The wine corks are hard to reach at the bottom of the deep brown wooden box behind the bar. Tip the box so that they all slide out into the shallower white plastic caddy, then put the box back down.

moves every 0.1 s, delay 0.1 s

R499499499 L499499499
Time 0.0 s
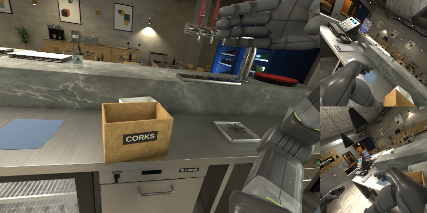C523 R532488304416529455450486585096t515488623i521606624m504606625r487607622l472604602e590552329 L426507264538531587592501460096t515512623i521394624m504394625r487393622l472396602e391553181

R500496498 L500496499
R501489497e501491499 L501488498e503492503
R502480497501500501500e503482499 L502479497501500501500e506485504
R502474498e504477498 L502473497e507480502
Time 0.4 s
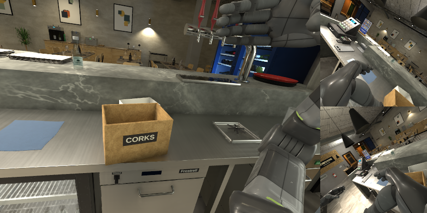C523 R532487304416529455449486585096t515488623i521606624m504606625r487607622l472604602e590553329 L426505265538531587592502460096t515512623i521394624m504394625r487393622l472396602e391553182

R501475498e506477496 L500476498e506481502
R498478499e504479498 L498480499e506484502
R497480500e501480501 L497481500e506485501
R496479501e499479503 L497481501500500499500e506484501
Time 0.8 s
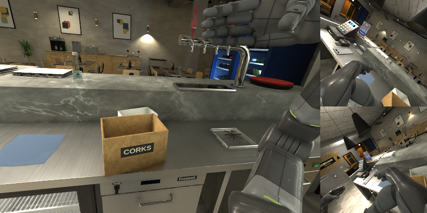C522 R527488308416529455449485585096t515488623i521606624m504606625r487607622l472604602e586554332 L421506268537531588592502460096t515512623i521394624m504394625r487393622l472396602e388556186

R496482501499500499500e495481506 L496484501e505487500
R496490501e493488507 L496492501e504494501
R496498501 Le502500503
hold
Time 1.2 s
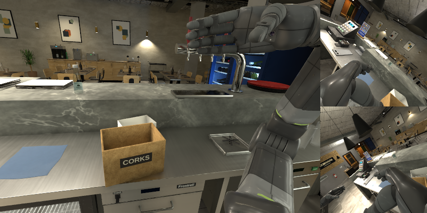C521 R522491311416529454449486585096t515488623i521606624m504606625r487607622l472604602e581556336 L416510271537531588592502460096t515512623i521394624m504394625r487393622l472396602e387560189

hold
L499498499500500500500
L499499499
R495502505501502500500t500506501i500494501m500494500r500494500l500496502
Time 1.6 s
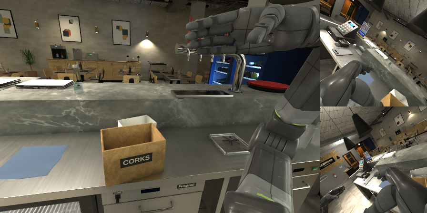C521 R522491311416529454449486585096t515488623i521606624m504606625r487607622l472604602e581555336 L416509271537531587592502460096t515512623i521394624m504394625r487393622l472396602e387560189

R488508515503506501500t500511501i500489501m500488500r500488500l500491504
R480516525505509501500t500511501i500488501m500488500r500488500
R475523533507510500500t500512500i500488500m500488500r500488500
R472527535508510499500t500512500i500489500m500488500r500488500l501495503e452524524
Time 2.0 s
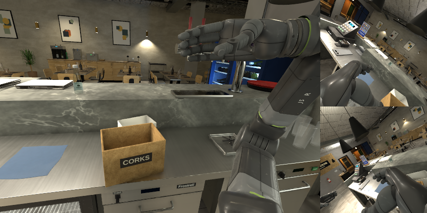C521 R515498322411531466459479589077t515501624i521592626m504593625r488593622l472596606e567561345 L416510271537531587592502460096t515512623i521394624m504394625r487393622l472396602e387560189

R472530535508510498500t500512500i500489500m500488500r500488500l501491503e462530515
R474533534508509497500t500512500i500489500m500488500r500489500l501487503e475537506
R477534532509507496500t500506500i500498500m500499500r500495500l500490501e484541500
R478535531509506494500t501519498i500491499m500496499r500496500l500493500e493540495
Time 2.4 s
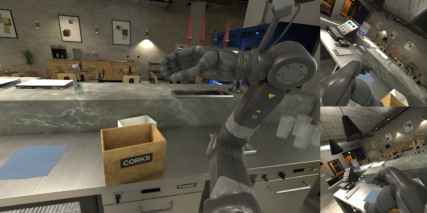C521 R506510335409536480469471590051t515513624i521580626m504580625r488580622l473585609e557572349 L416510271537531587592501460096t515512623i521394624m504394625r487393622l472396602e387560189

R478536531509506493500t500501500i500498500m500497500l500498500e502539490
R478537529509506492500t500506499i500494499l500498500e500537489
R478540528509505491500t499493500i500502500e495536488
R480540526508504489500t500496500e492532489
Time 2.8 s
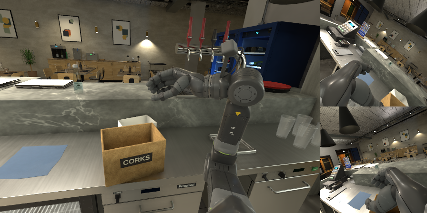C521 R496527349412547493472462588040t515521624i521575625m504577625r488578622l473580609e554589346 L416509271537531587592502460096t515512623i521394624m504394625r487393622l472396602e387560189

R481542525508504488500
R481543524508504486500
R482544522508504484500
R485544519508504483500
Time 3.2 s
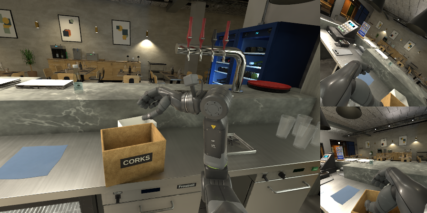C521 R489546361423563504469458585045t515517624i521577625m504577625r488578622l473579609e552602340 L416510271537531587592501460096t515512623i521394624m504394625r487393622l472396602e387560189

R487543516507504483500
R489539513506504483500
R491534509504503484500e508504495
R494526505503503487500
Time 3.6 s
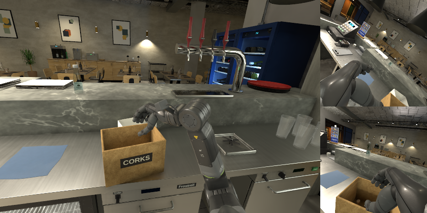C521 R484565368441580514463458583046t515517624i521577625m504577625r488578622l473579609e556607336 L416510271537531587592502460096t515512623i521394624m504394625r487393622l472396602e387560189

R496520503503503490500
R498512501502502493500
R499504500
hold
